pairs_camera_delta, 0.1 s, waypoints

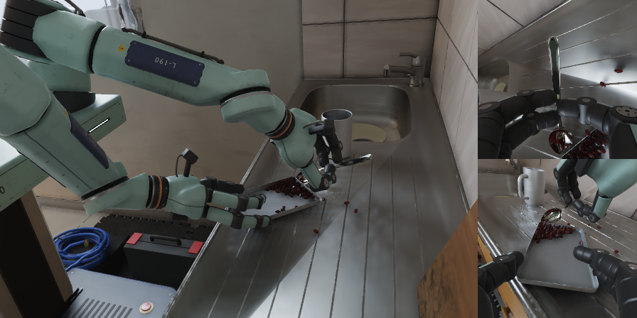R 18 82 787, 88 12 47, 42 29 -86, 86, tips 0 -60 176, 15 32 176, -15 65 178. L 194 15 806, 66 42 63, -12 88 -46, 0, tips 0 11 159, 15 -11 161, -15 -8 160. Camera 469, -11 -88 -47

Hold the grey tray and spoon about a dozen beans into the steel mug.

R: position x=+0 y=+0 z=+0 rotation rx=+0.1 ry=+0.0 rz=+0.0 grip=-16 thumb thumb_x=+0 thumb_y=+25 thumb_z=-2 index index_x=+0 index_y=-1 index_z=+0 middle middle_x=+0 middle_y=-41 middle_z=-3 | L: position x=+0 y=+0 z=+0 rotation rx=-0.1 ry=-0.1 rz=+0.0 grip=+1 thumb thumb_x=+0 thumb_y=-3 thumb_z=-3 index index_x=+0 index_y=+1 index_z=+0 middle middle_x=+0 middle_y=+4 middle_z=-2
